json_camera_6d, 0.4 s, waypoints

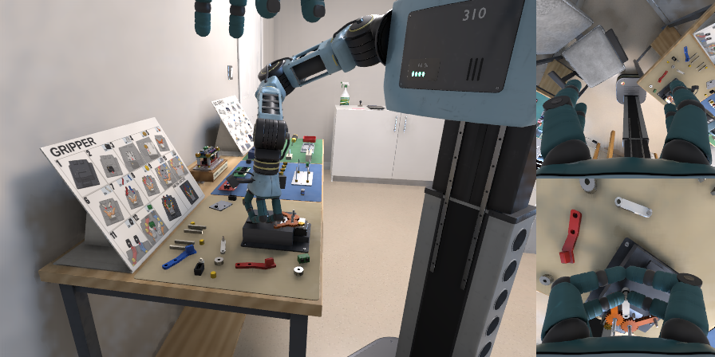R -19 112 742, -10 95 28, -41 -30 86, 0, tips 19 -7 108, 19 7 108, -19 9 109, -19 -9 109. L -17 -141 262, 0 94 33, -50 -29 82, 112, tips 19 66 131, 19 -66 131, -19 -66 131, -19 66 131. Base. Camera 401, 0 -94 -33
{"right": {"position": [-0.019, 0.112, 0.742], "rotation": [-0.907, 0.026, -0.421, -0.409, -0.299, 0.862], "gripper": 0.000, "thumb": [0.019, -0.007, 0.108], "index": [0.019, 0.007, 0.108], "middle": [-0.019, 0.009, 0.109], "ring": [-0.019, -0.009, 0.109]}, "left": {"position": [-0.017, -0.141, 0.262], "rotation": [-0.867, 0.168, -0.470, -0.499, -0.287, 0.818], "gripper": 0.112, "thumb": [0.019, 0.066, 0.131], "index": [0.019, -0.066, 0.131], "middle": [-0.019, -0.066, 0.131], "ring": [-0.019, 0.066, 0.131]}, "base": [0.000, 0.000, 0.000]}

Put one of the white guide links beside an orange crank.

{"right": {"position": [-0.020, 0.119, 0.745], "rotation": [-0.907, 0.025, -0.421, -0.408, -0.298, 0.863], "gripper": 0.000, "thumb": [0.019, -0.007, 0.108], "index": [0.019, 0.006, 0.108], "middle": [-0.019, 0.007, 0.108], "ring": [-0.019, -0.007, 0.108]}, "left": {"position": [-0.017, -0.141, 0.262], "rotation": [-0.867, 0.167, -0.470, -0.499, -0.287, 0.817], "gripper": 0.112, "thumb": [0.019, 0.066, 0.131], "index": [0.019, -0.066, 0.131], "middle": [-0.019, -0.066, 0.131], "ring": [-0.019, 0.066, 0.131]}, "base": [0.000, 0.000, 0.000]}
